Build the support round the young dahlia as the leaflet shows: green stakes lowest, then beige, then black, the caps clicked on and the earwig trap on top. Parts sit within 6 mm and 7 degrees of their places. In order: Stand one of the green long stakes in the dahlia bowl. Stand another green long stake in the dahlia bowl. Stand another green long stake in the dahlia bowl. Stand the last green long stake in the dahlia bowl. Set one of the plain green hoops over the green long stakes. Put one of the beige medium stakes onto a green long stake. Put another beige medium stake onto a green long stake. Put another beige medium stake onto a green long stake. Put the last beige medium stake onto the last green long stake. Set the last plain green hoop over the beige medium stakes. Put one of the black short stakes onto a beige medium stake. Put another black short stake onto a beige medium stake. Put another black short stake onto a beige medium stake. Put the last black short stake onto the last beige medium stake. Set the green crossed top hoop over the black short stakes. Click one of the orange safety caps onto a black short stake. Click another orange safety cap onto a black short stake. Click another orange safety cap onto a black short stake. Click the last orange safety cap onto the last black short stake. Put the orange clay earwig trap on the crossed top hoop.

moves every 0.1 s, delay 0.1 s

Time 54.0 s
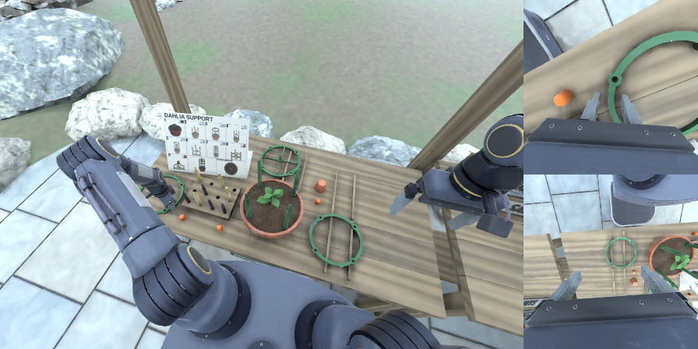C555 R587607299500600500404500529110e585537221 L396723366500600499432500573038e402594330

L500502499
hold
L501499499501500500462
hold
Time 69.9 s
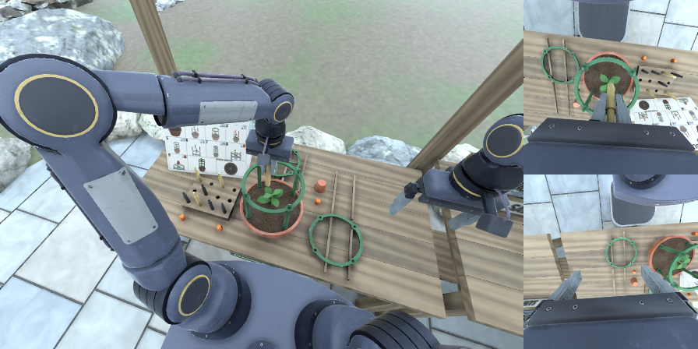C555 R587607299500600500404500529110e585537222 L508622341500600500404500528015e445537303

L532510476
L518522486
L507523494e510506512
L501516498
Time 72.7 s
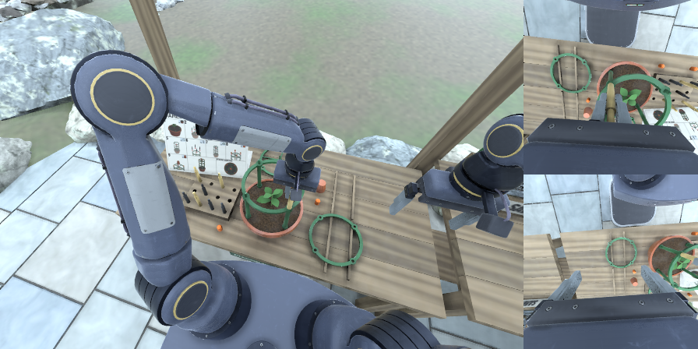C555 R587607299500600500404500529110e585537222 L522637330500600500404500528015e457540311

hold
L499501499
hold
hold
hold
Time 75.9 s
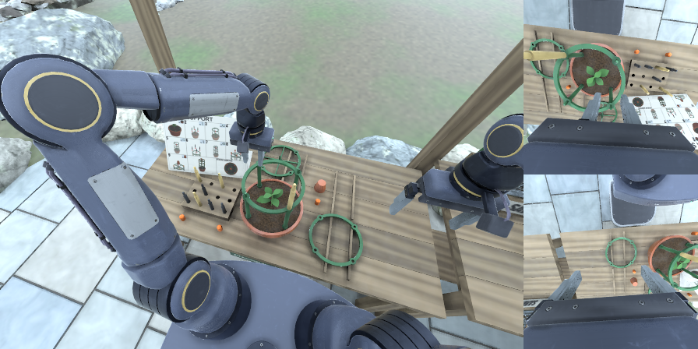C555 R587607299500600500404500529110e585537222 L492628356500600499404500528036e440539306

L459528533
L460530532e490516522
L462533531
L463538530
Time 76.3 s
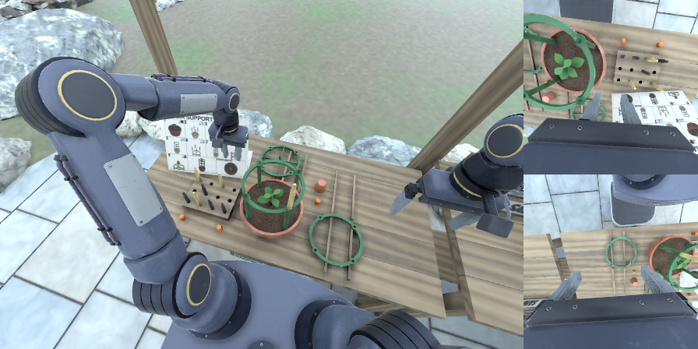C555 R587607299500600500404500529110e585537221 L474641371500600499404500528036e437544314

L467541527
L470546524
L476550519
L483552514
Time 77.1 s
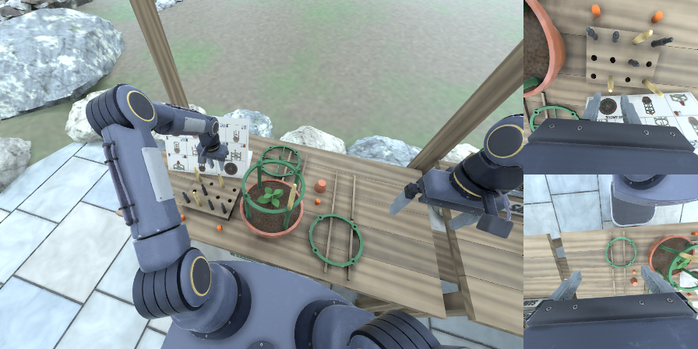C555 R587607299500600500404500529110e585537221 L454679389500600499404500528036e433568336

L501508499
hold
hold
hold
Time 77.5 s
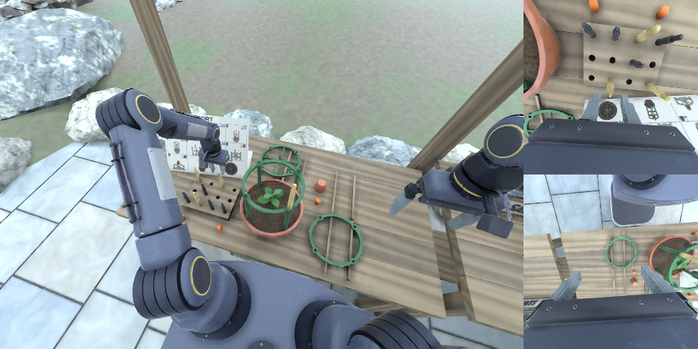C555 R587607299500600500404500529110e585537221 L453686389500600500404500528036e434570338

hold
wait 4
L500509499
L501520499
L500528499
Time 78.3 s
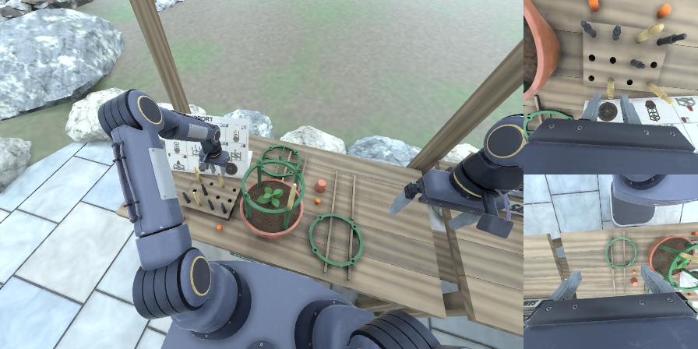C555 R587607299500600500404500529110e585537221 L454687389500600500404500528036e434571339

L500531499501501500500
L500528499
L500520499e499517507
L500514499
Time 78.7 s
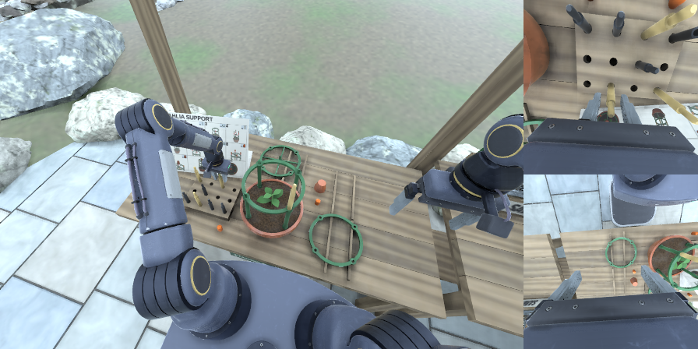C555 R587607299500600500404500529110e585537221 L454701389500600500404500529036e435580344

L500511499
L500506499
L500502499
hold
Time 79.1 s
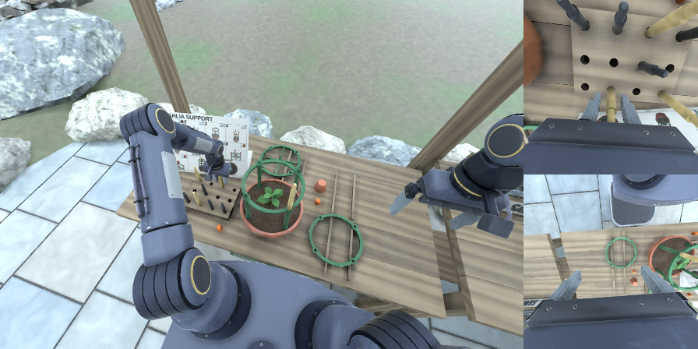C555 R587607299500600500404500529110e585537221 L454705389500600500404500529036e435584345

L500499499500500500464
hold
hold
hold
hold
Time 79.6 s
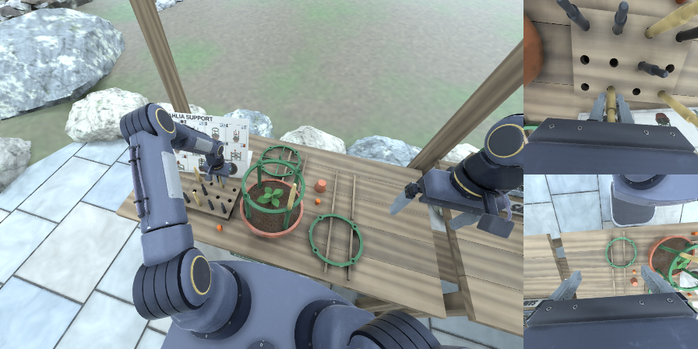C555 R587607299500600500404500529110e585537221 L454705389500600500404500529020e435584345

hold
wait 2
L500486499
L500471499
L501457499
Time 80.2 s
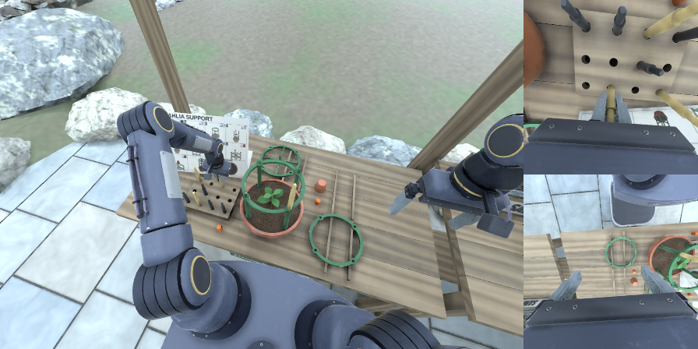C555 R587607299500600500404500529110e585537221 L454701389500600500404500529015e435582344

L502447499
L505441498
L507441496
L511442496
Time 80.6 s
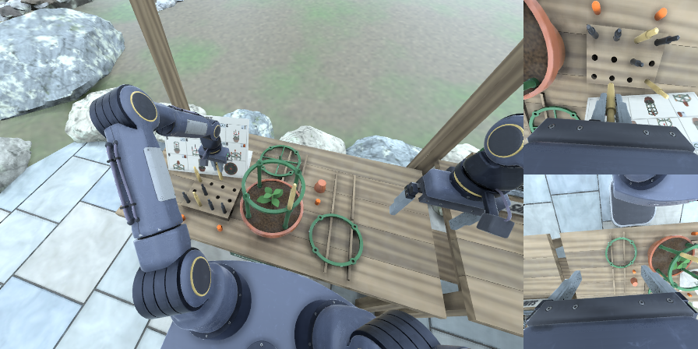C555 R587607299500600500404500529110e585537221 L455678388500600501404500529015e434567336

L516441495
L520443493
L525446492e505479481
L531451490
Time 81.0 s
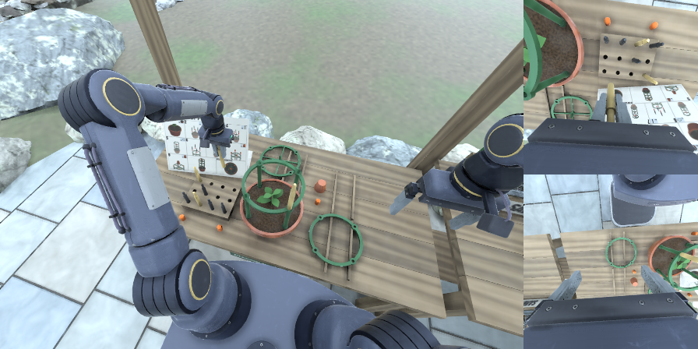C555 R587607299500600500404500529110e585537221 L463653386500600501404500529015e436554326

L536455489
L542460488
L546465486
L549473485
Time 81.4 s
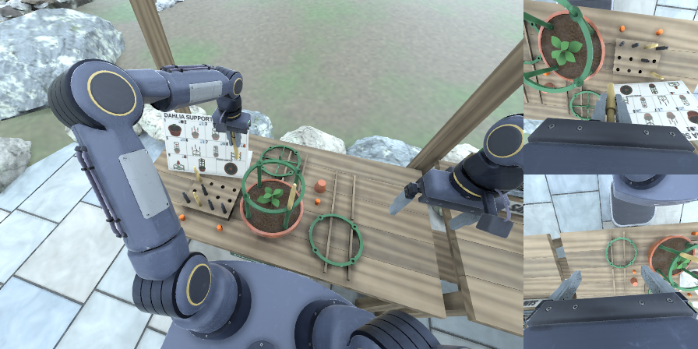C555 R587607299500600500404500529110e585537222 L480634381500600500404500529015e440547319

L552478484
L554482484
L555483483
L554484483
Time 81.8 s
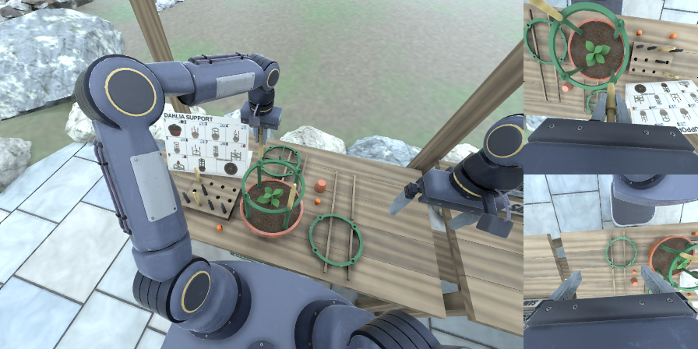C555 R587607299500600500404500529110e585537221 L503625374500600500404500529015e450545319

L554486483
L552493484
L547502486e529510509
L533514490
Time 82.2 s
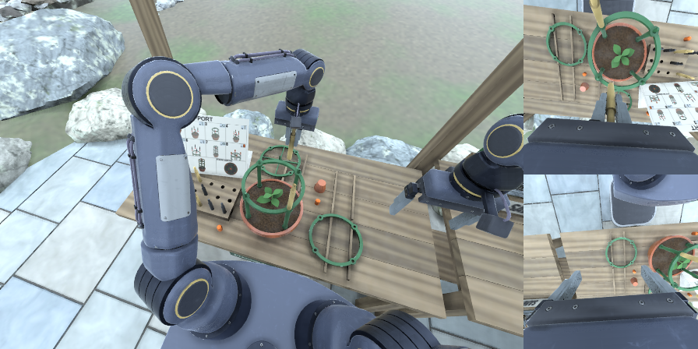C555 R587607299500600500404500529110e585537221 L527621367500600500404500529015e463546321

L517523494
L505521497
L500514499
L498508500
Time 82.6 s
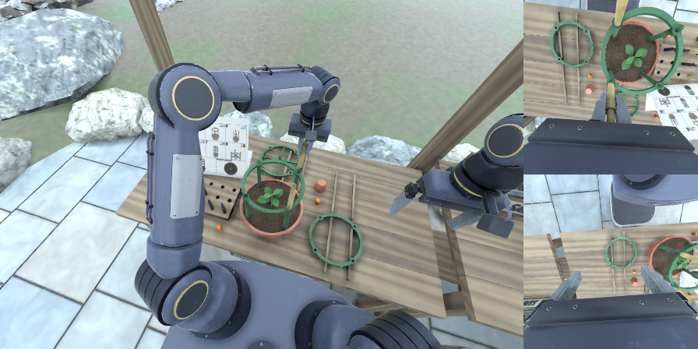C555 R587607299500600500404500529110e585537221 L534629365500600500404500529015e470550324

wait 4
L499499499
hold
L498499499
hold
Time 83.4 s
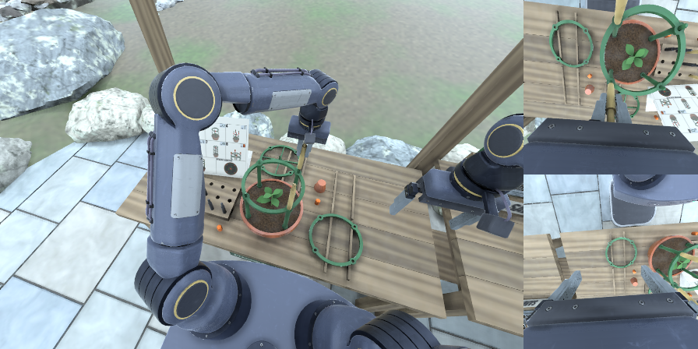C555 R587607299500600500404500529110e585537221 L534630365500600500404500529015e470550325

hold
hold
L499501499
L499503499
L499504499
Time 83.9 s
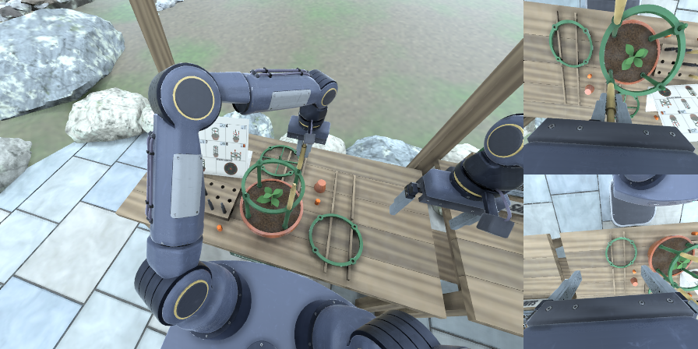C555 R587607299500600500404500529110e585537221 L533631365500600500404500529015e470550325

L499505499
L499505499
L499504499
L499504499
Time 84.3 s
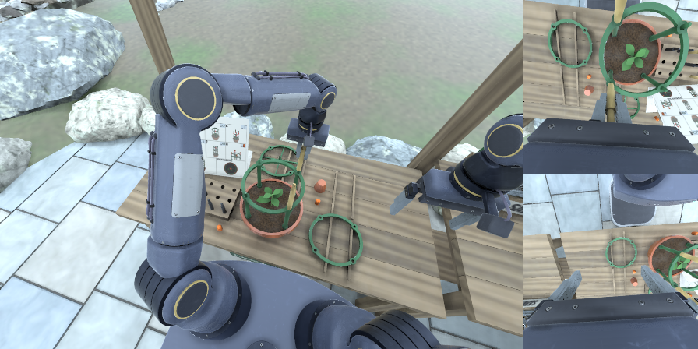C555 R587607299500600500404500529110e585537221 L533633365500600500404500529015e470551325

L499505499
L499505500
L499504500
L499504499
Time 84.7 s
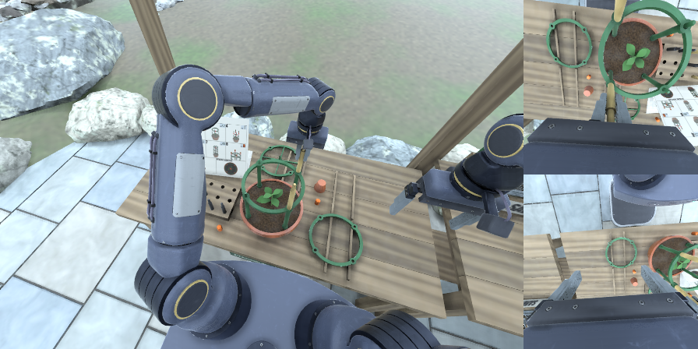C555 R587607299500600500404500529110e585537221 L533635365500600500404500529015e470551326

L499505499
L499504499
L499503499
hold
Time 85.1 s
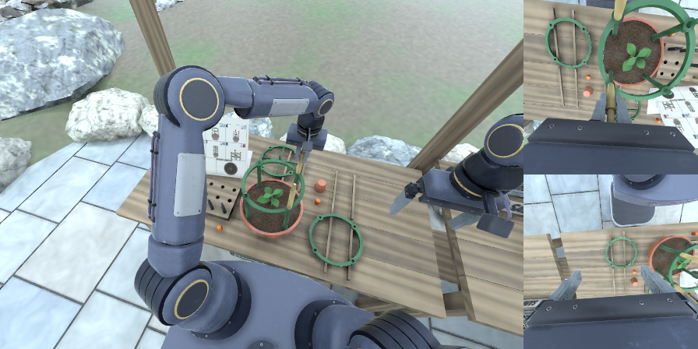C555 R587607299500600500404500529110e585537221 L533637365500600500404500529015e471552326

hold
L499501499500500500521
hold
hold
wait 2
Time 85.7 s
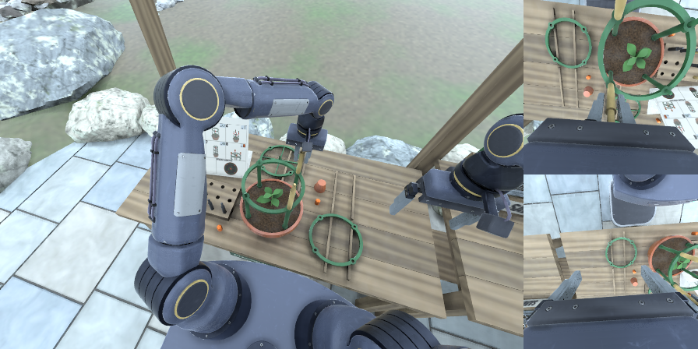C555 R587607299500600500404500529110e585537221 L533638365500600500404500529030e471552326

hold
hold
hold
L499486499
L499471499
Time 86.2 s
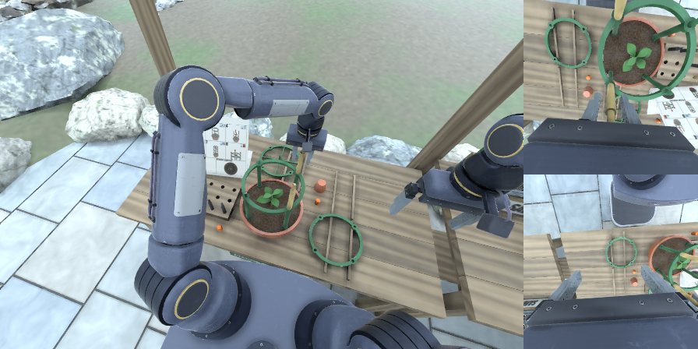C555 R587607299500600500404500529110e585537221 L533637365500600500404500529036e471552326

L500458499
L498452499
L489460499
L477472499
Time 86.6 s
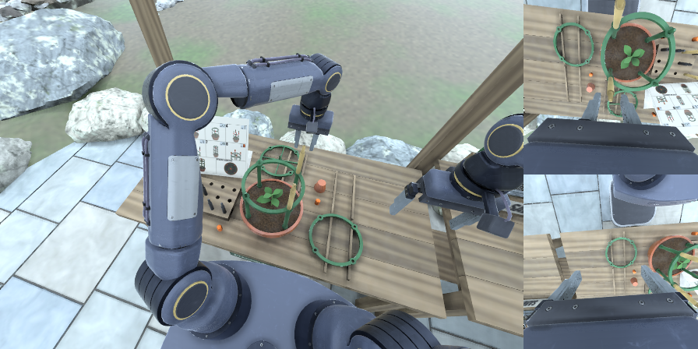C555 R587607299500600500404500529110e585537221 L533621365500600500404500529036e469548322

L461490500
L449505499
L442515499
L444519498e464494488
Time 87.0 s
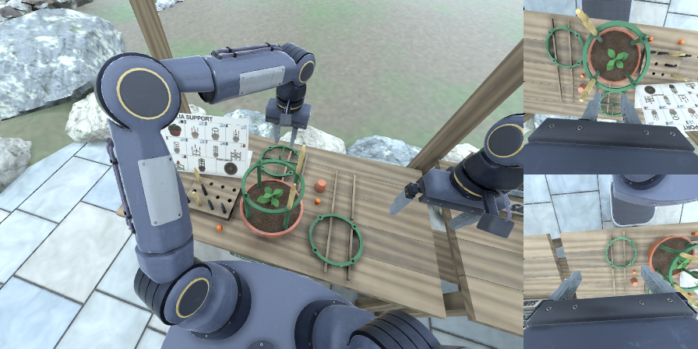C555 R587607299500600500404500529110e585537221 L515617365500600500404500529036e457543317

L445521498
L443522498
L445521498
L445521499
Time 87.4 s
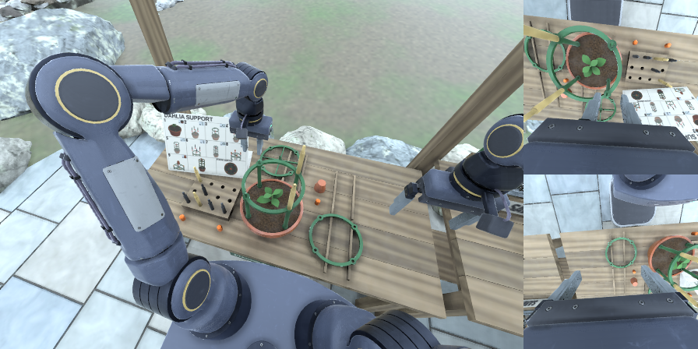C555 R587607299500600500404500529110e585537221 L490627365500600500404500529036e443541310

L446522499
L446524498
L447526498
L448528498
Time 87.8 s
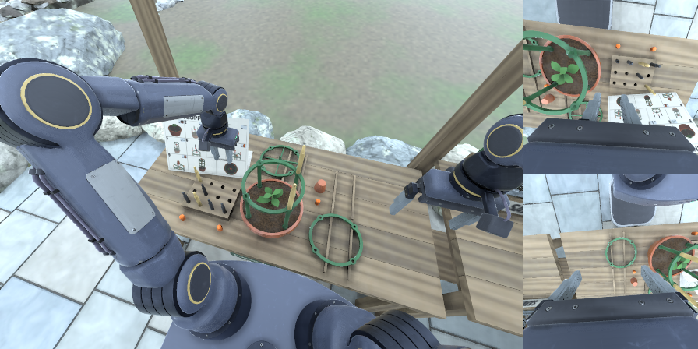C555 R587607299500600500404500529110e585537222 L469636365500600500404500529036e434540305

L449532498
L453535499
L456539499
L461542499
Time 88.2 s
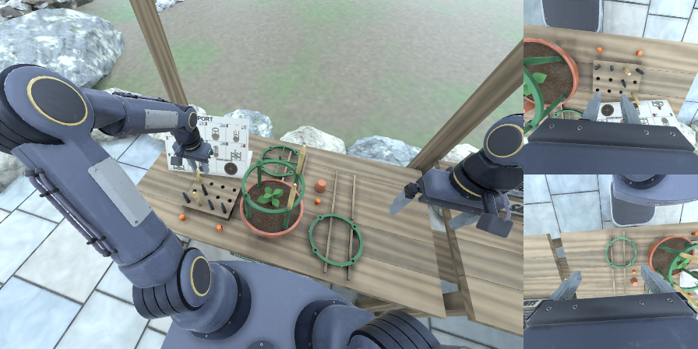C555 R587607299500600500404500529110e585537222 L447651365500600500404500529036e429543306

L468548498
L476550498
L485546499
L493539499
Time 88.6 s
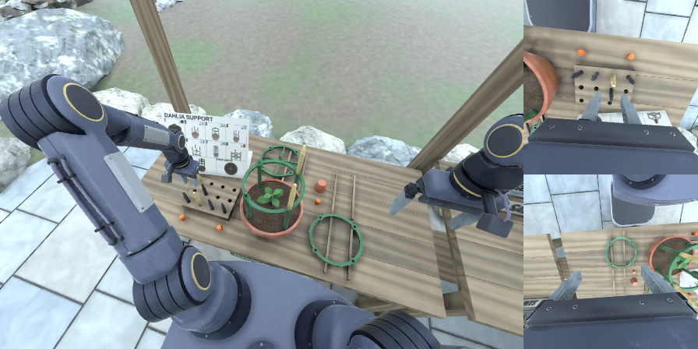C555 R587607299500600500404500529110e585537222 L431674364500600500404500529036e424551317

L498528499
L500516499
L500507499
hold
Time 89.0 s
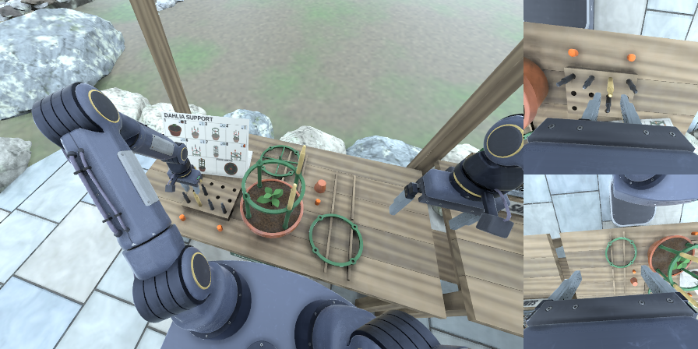C555 R587607299500600500404500529110e585537221 L430685364500600500404500529036e423559325

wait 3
L501499499
L502499499
hold
hold
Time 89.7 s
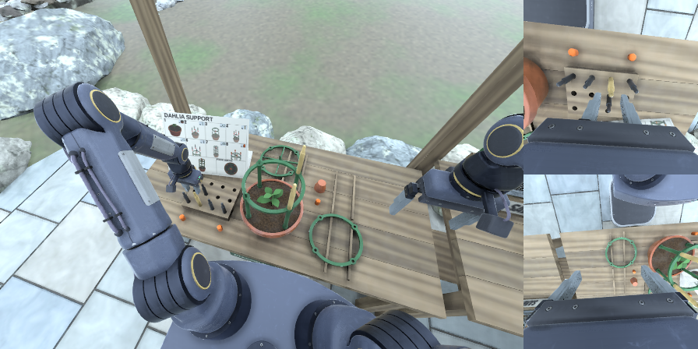C555 R587607299500600500404500529110e585537221 L431685365500600500404500529036e423559325

hold
L500510499
L500521499e497516512
L500528499
L500531499
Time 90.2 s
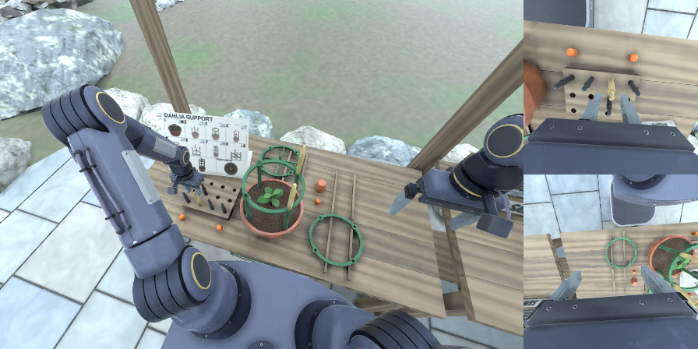C555 R587607299500600500404500529110e585537222 L431689365500600500404500529036e423563328

L500528499
L500521499
L500515500
L500511499
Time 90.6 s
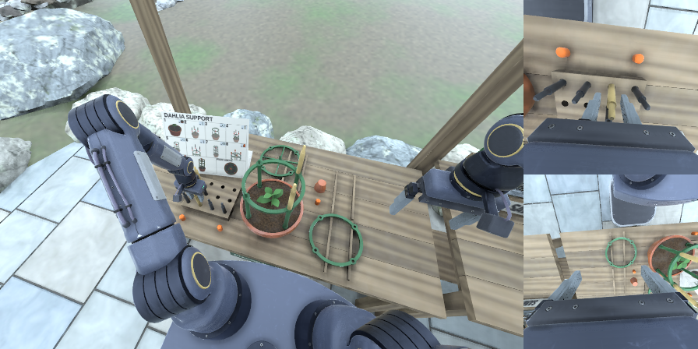C555 R587607299500600500404500529110e585537221 L431701364500600500404500529036e423571334

L500506499
hold
hold
L500499499500500500464
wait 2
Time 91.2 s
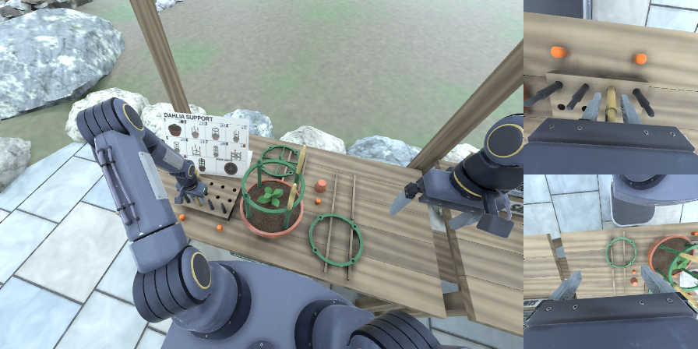C555 R587607299500600500404500529110e585537221 L431705364500600500404500529036e424574336

hold
hold
hold
hold
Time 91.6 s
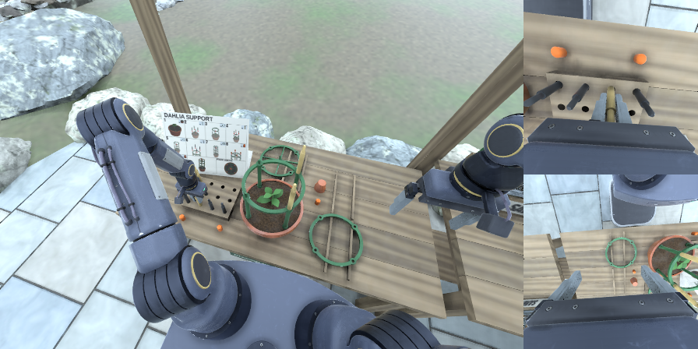C555 R587607299500600500404500529110e585537221 L431705364500600500404500529015e424574336

hold
L500486500
L501471500
L503456499
L506446500
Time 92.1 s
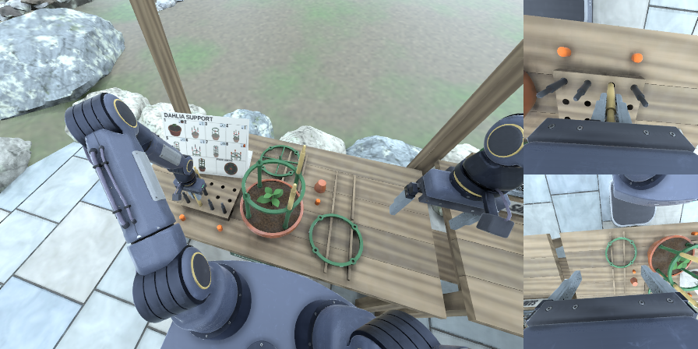C555 R587607299500600500404500529110e585537221 L431697364500600500404500529015e423569333

L512443501
L519445502
L527446504
L532449505
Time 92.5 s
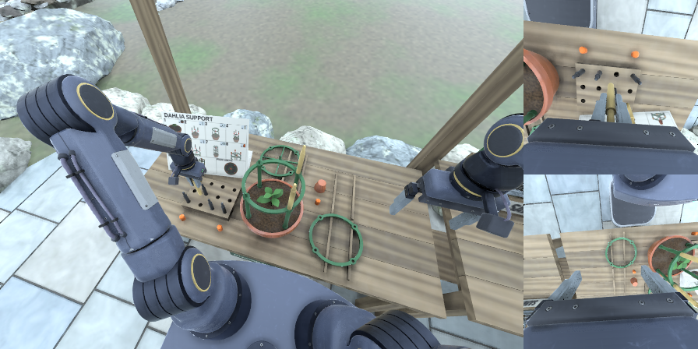C555 R587607299500600500404500529110e585537222 L436675365500600500404500529015e426553320

L537454506
L541457506
L545460507
L546464507
